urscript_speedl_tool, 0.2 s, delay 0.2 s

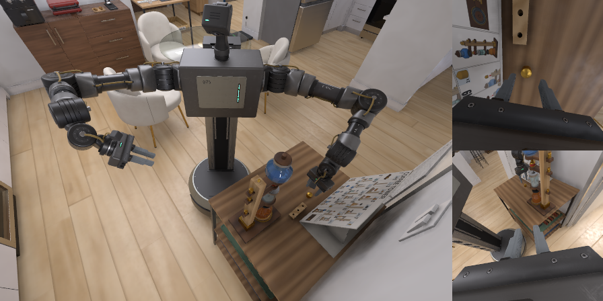R -253 575 435, 80 60 7, 9 0 -100, 24. L 447 885 496, 0 100 1, -49 -1 87, 48. Base. Camera 953, 2 77 64, 100 -2 0

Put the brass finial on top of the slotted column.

speedl(in_tool([0.000, 0.000, 0.000, 0.00, 0.00, 0.00]), a=5) # right
rq_move(200) # right
speedl(in_tool([0.000, 0.000, 0.000, 0.00, 0.00, 0.00]), a=5) # left
rq_move(143) # left
set_base([0.000, 0.000, 0.00])
